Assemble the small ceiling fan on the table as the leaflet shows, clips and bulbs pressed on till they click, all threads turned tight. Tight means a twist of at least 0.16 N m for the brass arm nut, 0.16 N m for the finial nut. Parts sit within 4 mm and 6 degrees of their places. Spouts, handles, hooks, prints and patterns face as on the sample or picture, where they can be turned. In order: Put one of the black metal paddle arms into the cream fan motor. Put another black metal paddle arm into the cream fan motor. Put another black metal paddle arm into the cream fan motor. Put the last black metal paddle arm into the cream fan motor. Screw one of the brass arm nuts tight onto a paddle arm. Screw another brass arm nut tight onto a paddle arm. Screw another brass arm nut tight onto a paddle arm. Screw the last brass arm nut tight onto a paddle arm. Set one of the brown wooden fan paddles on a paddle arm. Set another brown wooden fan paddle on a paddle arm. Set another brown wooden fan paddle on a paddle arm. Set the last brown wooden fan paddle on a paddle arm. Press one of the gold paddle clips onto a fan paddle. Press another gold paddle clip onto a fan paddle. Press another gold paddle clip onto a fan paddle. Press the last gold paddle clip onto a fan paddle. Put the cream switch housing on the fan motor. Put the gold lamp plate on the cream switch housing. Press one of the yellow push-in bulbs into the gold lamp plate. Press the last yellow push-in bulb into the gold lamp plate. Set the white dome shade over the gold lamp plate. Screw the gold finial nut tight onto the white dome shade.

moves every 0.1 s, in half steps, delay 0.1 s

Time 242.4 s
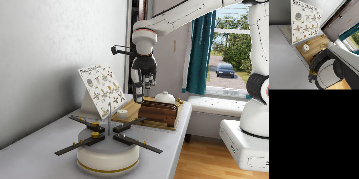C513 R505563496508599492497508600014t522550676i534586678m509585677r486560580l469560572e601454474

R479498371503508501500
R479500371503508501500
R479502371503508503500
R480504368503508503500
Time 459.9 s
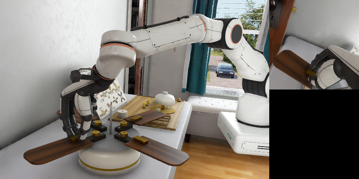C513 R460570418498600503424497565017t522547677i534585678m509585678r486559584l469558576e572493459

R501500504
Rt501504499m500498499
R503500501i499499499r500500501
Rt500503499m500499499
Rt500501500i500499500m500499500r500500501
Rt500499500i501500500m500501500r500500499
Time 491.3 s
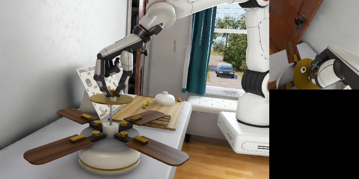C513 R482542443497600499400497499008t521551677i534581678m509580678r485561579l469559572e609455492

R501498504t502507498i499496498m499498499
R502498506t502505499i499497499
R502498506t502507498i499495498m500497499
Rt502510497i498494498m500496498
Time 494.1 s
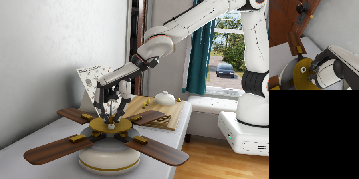C513 R482565443497600500400497502009t522551676i534582678m509579678r485560582l469558574e602458488

Rt501506498i499496499m500498499r500500499l500500499
Rt500501500i500499500m500499500r500500501l501499501
Rt500499500i500501500m500501500
Rt500498500i500502500m500502500r500500501
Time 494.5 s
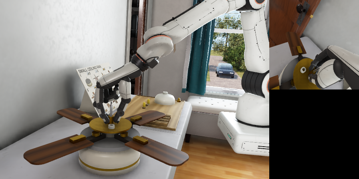C513 R482565443497600500400497502009t521550676i534582678m509579678r486560581l469558574e601458488

Rt500498500i500503500m500503500
Rt500497500i500503500m500503500
Rt500494500i500506500m500509500r500499503l500499502
Rt500495500r500498506l501498505
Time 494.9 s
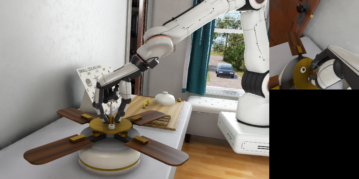C513 R482565443497600500400497502015t521547677i534585678m509582678r486560582l469558574e601458488

Rr500500505l500499504
Rr500501505
Rr500500503l500500502
Rr500500503l501500502
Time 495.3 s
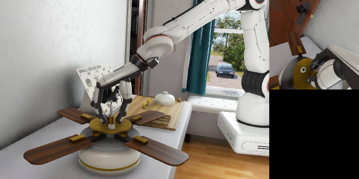C513 R482565443497600500400497502025t521543676i534589678m509590678r486560589l469557579e601458488

Rr500499502l501500502
Rr500499502l501500502
Rr500499502l500500502
R503496503r500499502l500500502
Rr500499502l500500502
hold
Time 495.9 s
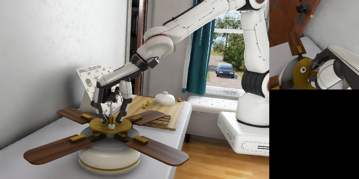C513 R482565443497600500400497502026t521543676i534589678m509590678r486558593l469557583e602458488

R501492502l501499501
R501478502l501499501
R503460501
R503446501
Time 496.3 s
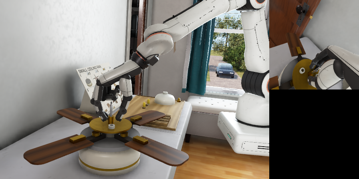C513 R482562443497600500400497502026t521543676i534589678m509590678r486557594l470556584e602457489

R503432501
R503422501
R501424504
R504442511500502500500
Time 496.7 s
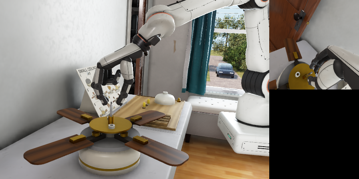C513 R482547443497600500400497502026t521543676i534589678m509590678r486557594l470555584e607455491

R508462531500508500500
R517476564499516498500
R524486594499524498500
R528490616501530497500
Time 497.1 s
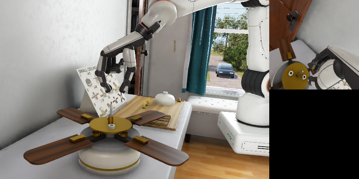C513 R485540453497600500401497511026t521543676i534589678m509590678r486557594l470555584e611454494

R531496621501532497500
R533500627501534497500
R532504625501534497500
R533506627503534497500
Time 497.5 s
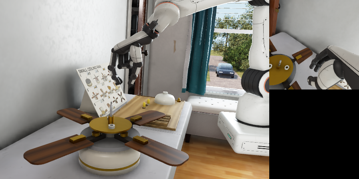C513 R491539479498600499406499535026t521543676i534589678m509590678r486557594l470555584e621451500

R531508628503534497500
R531510628501534497500
R531512628502534499500
R533514627504534499500
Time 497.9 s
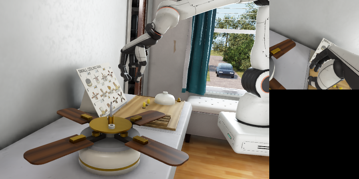C513 R498542506499600498418500557026t521543676i534589678m509590678r486557594l470555584e627450503

R532516625503532497500
R531518628504532499500
R533518627504532499500
R531520623504532499500
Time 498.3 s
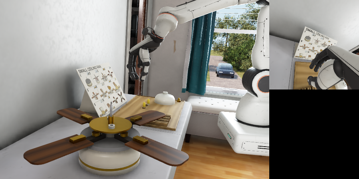C513 R505545533500600499434501575026t521543676i534589678m509590678r486557594l470555584e629450504

R531524623502534499500
R532530625504534499500
R529532624504532499500
R528534620504530500500
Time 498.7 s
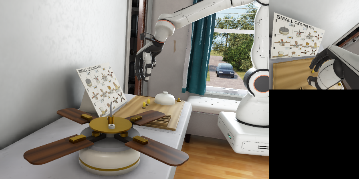C513 R512551560500600498454502589026t521543676i534589678m509590678r486557594l470555584e626451506

R530538619504530500500
R532546619504530500500
R528554614504530500500
R525564608504528500500
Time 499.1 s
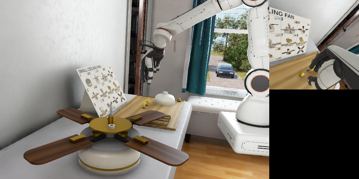C513 R519560585500600498474501597026t521543676i534589678m509590678r486557594l470555584e617452511

R523570592504524500500
R519574570504518500500
R513570544503512501500
R505550519
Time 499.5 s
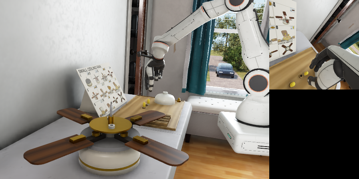C513 R523575603500600499490501599026t521543676i534589678m509590678r486557594l470555584e607456521

R502530506
R500512500
R500502500502500499500
hold
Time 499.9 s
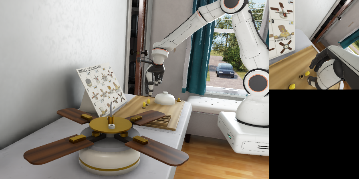C513 R524581605499600499491500600026t521543676i534589678m509590678r486557594l470555584e603458525

hold
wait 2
R500500496
hold
R501498497
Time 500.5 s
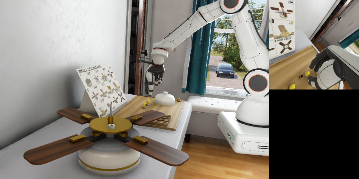C513 R524581605500600500491500600026t521543676i534589678m509590678r486557594l470555584e603458525

hold
hold
R500514511t500501500i499498500m500499500
R499532520t500503500
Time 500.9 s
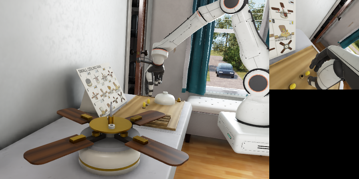C513 R523581605500600500491500600026t521543676i534589678m509590678r486557594l470555584e603458524

R500550517t501512497i499495498m500495498r500500497l500500498
R500554511500500500500t500503500i500499500m500499500r500500499l500500501
R501544504t501509498i500495499m500495499r500500497l500500498
R502528499t500497501i500502501m500501501r500500501l500500501
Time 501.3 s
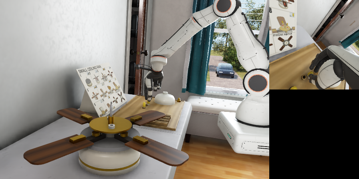C513 R523592608500600499491501600016t522550675i533586677m509587677r486557592l470555584e597462529

R502512499t500495501m500501501r500500502
R502502499
hold
hold
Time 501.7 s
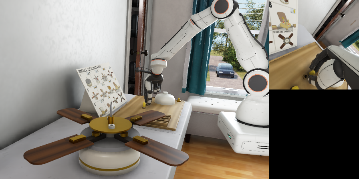C513 R523595608500600499491501600020t522546676i533587678m509587678r486557594l469555584e595463531

hold
Rt500503500i501498500m500496500
Rt500505500i501496500m500495500
Ri500496500m500495500
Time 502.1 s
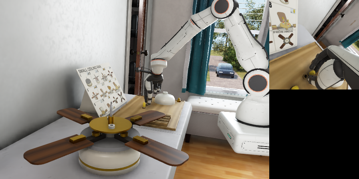C513 R523595608500600499491501600018t522546676i534586678m509586678r486557594l469555584e596463531

Rt500504500i500495500m500496500
Rt500499500i499500500m500499500
Rt500503499i500498500m500498499r500500499l501500499
Rt500508498i499497499m500496498r500500496l501501496
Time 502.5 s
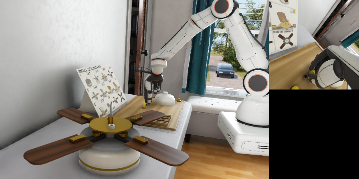C513 R523595608500600500491500600011t522550676i533583678m509581678r486557594l469555584e596463531

Rt500510498i499495499m500495498
Rr500500496l501501496
Rr500500496l501501497
R502496499t501508497i499495498m500495498r500500496l501501497
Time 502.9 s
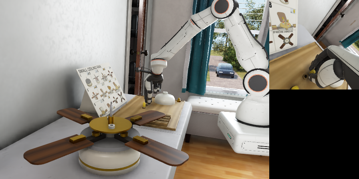C513 R523595608500600500491500600006t521553676i533582678m509580677r486557589l470557580e596463530

R502486499r500501496l500501497
R502474499r500501496l500500497
R500458500t501508498m499496499r499501496l500501497
R499448498
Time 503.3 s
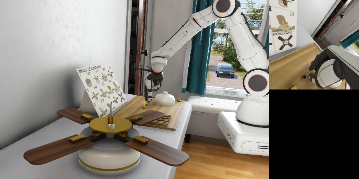C513 R523591608500600500491500600006t522553676i533581678m509579677r486558584l470558576e597462530

R501452497r499501497l500501497
R502466499
R502482499r500502498l500501498
hold
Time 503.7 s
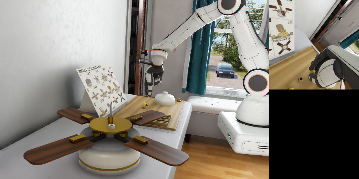C513 R523582608500600500491500600006t522553676i533581678m508579678r486559581l469559573e601460527

hold
R500496500r499502499
R500482496500498500500
R498464484500496500500
R489444455497488499500
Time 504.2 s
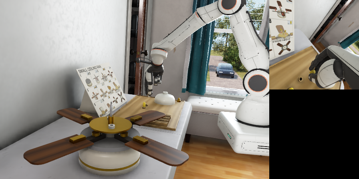C513 R523581608500600500491501600006t522553676i533581678m508579678r485561580l469560572e602459526

R481434426497480497500
R476438402497472497500
R472448386495466498500
R470458381495466498500
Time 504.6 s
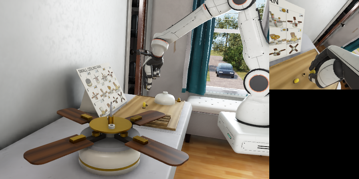C513 R519568594502600499477502597006t522553676i533581678m508579678r485561580l469560572e610455518

R469464379496466500500
R471472376495464498500
R470474374493462498500
R470478374493462498500
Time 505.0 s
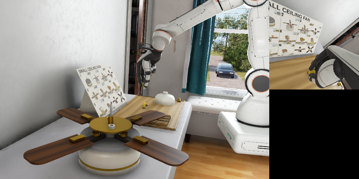C513 R513560568504600498453503588006t522553676i533581678m508579678r485561580l469560572e618452509

R470480374494462500500
R470484374496462500500
R468484375496462500500
R468488375496462500500
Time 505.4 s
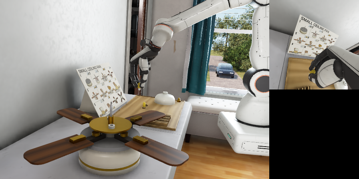C513 R506556541505600498431505572006t522553676i533581678m508579678r485561580l469560572e623451505

R469490372494462502500
R469490372494462502500
R470490374496462501500
R469494372496462501500
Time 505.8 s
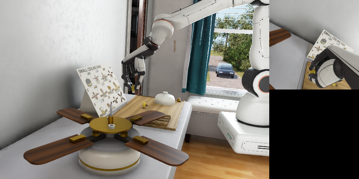C513 R499554514506600498414506550006t522553676i533581678m508579678r485561580l469560572e622451504

R469496372495462504500
R469498372495462504500
R471498372497462503500
R472502375497462503500
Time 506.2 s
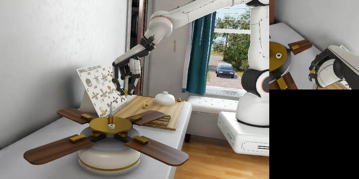C513 R491553487505600500403505524006t522553676i533581678m508579678r485561580l469560572e617452501

R471504378495464504500
R476508396496468506500
R481512415496474506500
R488514442495482504500
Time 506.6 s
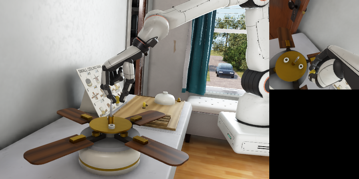C513 R485554461503600501400503498006t522553676i533581678m508579678r485561580l469560572e609454496

R492512469496490501500
R497508488496496501500
hold
hold
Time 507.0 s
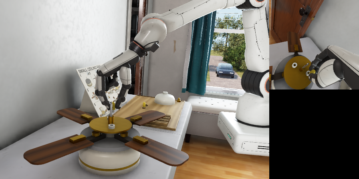C513 R483557453502600501401502488006t522553676i533581678m508579678r485561580l469560572e605455494

hold
hold
Rt500508497m500496498
R501496504
